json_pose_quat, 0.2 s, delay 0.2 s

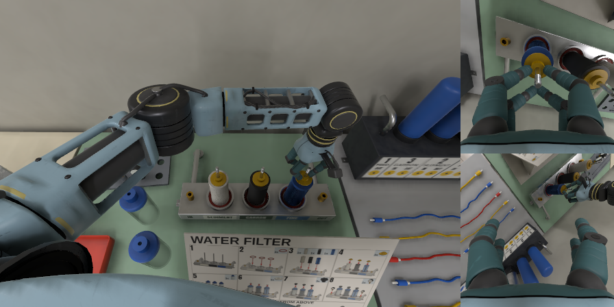R 375 -436 1254, 12 47 -88, 34 81 48, 112, tips 19 -66 131, 19 66 131, -19 66 131, -19 -66 131. L 446 -111 1008, 0 0 -100, -45 89 0, 15, tips 19 16 131, 19 -15 131, -19 -6 128, -19 6 128. Base. Head 13 56. Camera 123 12 1502, 55 13 -83, 22 -98 0
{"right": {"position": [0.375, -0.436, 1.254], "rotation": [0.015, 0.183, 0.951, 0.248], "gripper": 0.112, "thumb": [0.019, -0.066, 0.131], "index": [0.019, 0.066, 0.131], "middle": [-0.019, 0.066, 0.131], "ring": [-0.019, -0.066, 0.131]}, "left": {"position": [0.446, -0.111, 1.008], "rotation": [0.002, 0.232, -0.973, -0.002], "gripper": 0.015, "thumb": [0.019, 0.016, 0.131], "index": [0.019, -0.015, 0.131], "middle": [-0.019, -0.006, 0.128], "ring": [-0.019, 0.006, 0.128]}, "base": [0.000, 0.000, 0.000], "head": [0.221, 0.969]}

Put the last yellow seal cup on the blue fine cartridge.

{"left": {"position": [0.445, -0.112, 0.999], "rotation": [0.002, 0.232, -0.973, -0.001], "gripper": 0.000, "thumb": [0.019, 0.006, 0.127], "index": [0.019, 0.001, 0.123], "middle": [-0.019, 0.000, 0.124], "ring": [-0.019, 0.000, 0.125]}, "head": [0.223, 0.969]}
